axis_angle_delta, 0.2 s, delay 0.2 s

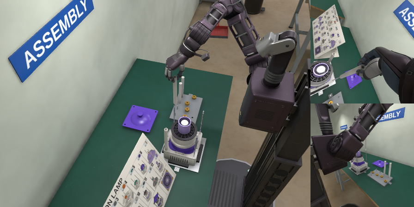R 412 64 412, 0 0 -100, 80 60 0, 9, tips 12 28 104, 20 48 105, 5 50 106, -8 36 47, -18 35 43. Base. Camera 217 812 1124, 24 -62 -74, -95 -32 -3

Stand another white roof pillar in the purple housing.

position: 0.0 -0.1 -0.6; rotation: 0.92 -0.40 -0.01 0.2; gripper: 0.0; thumb: 0.1 0.9 -0.2; index: 0.0 -0.3 -0.1; middle: 0.0 -0.6 -0.2; ring: 0.0 0.0 0.0; little: 0.0 0.0 0.0
base: 0.0 0.0 0.0
